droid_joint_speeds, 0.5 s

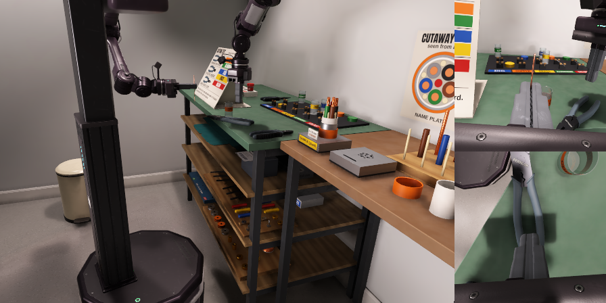R joints 67 27 -98 92 -71 -21 35, 411 -83 947, 0 1 -100, 88 47 1, 0. L joints -9 39 -83 93 73 19 34, 307 106 978, 94 -33 1, -33 -94 0, 0. Torso joints 928. Base. Camera -269 -1113 1187, 49 80 -35, 86 -52 2

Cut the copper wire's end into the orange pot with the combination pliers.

[0.00, 0.00, 0.00, 0.00, 0.00, 0.00, 0.00, 1.00, -0.11, -0.33, 0.27, -0.59, -0.08, 0.25, 0.25, 1.00, 0.000, 0.000, 0.000, 0.000]
